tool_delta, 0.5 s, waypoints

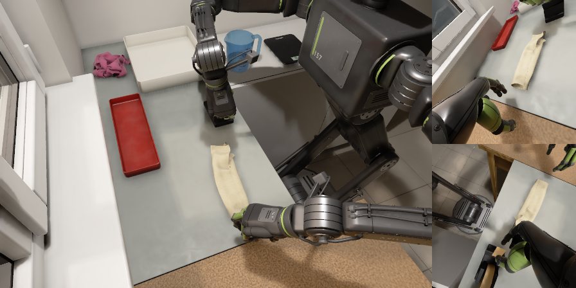R 42 624 672, 8 76 65, 22 62 -75, 14, tips 15 26 124, 16 67 126, 6 43 74, -10 40 66, -22 39 60. L 106 680 297, 0 100 0, 90 1 -43, 62, tips 15 -8 124, 24 -85 126, 6 -85 125, -10 -40 66, -21 -39 59. Base. Camera 743, 1 77 64, 100 -1 0

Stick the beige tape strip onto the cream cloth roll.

R500500500500500500486t500509500i501487500m500500501r500500500l500500499 L500500500500500500501t500500500i500500500m500500500r500500500l500500500 B500500500
